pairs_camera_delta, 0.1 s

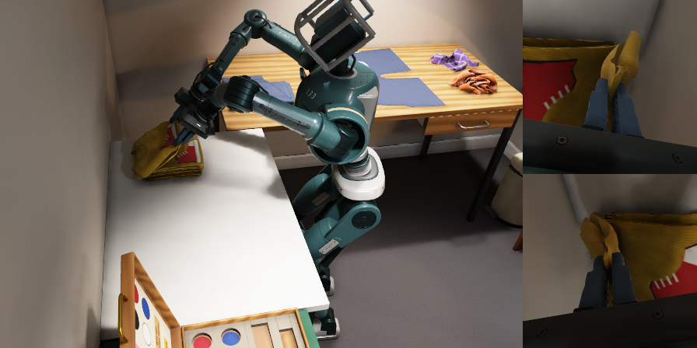R -317 -194 1746, -67 66 33, 70 44 56, 7. L -283 -106 1640, -66 67 34, -71 -43 -55, 7. Base. Camera 1100, 4 -78 -63

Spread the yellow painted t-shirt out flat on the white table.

R: position x=+9 y=+6 z=+8 rotation rx=+0.1 ry=-0.1 rz=+0.1 grip=-1 | L: position x=+9 y=+6 z=+8 rotation rx=+0.0 ry=+0.0 rz=+0.0 grip=-2 | base forward=+0 left=+0 turn_left=+0.0
